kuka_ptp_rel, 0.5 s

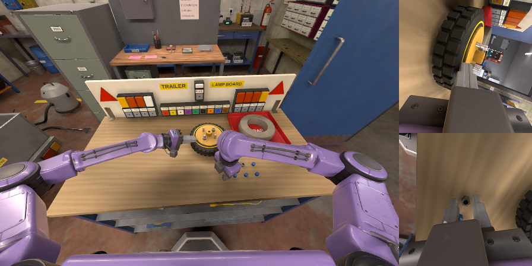R joints 76 45 98 126 -60 -116 -2, 373 -106 35, 0 0 -100, 86 51 0, 27. L joints 79 52 82 108 -51 -13 43, 542 24 67, 37 -85 -36, 15 -33 93, 0. Torso joints 735. Base. Head -1 48. Camera 128 -1 569, 67 -1 -74, -1 -100 0

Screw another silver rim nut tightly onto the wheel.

R: PTP_REL {A1 -1.66, A2 0.06, A3 -0.90, A4 -0.21, A5 -3.06, A6 1.56, A7 -1.10}
L: PTP_REL {A1 -0.01, A2 -0.04, A3 0.01, A4 -0.05, A5 0.02, A6 -0.02, A7 0.00}
L: GRIP(0.1)
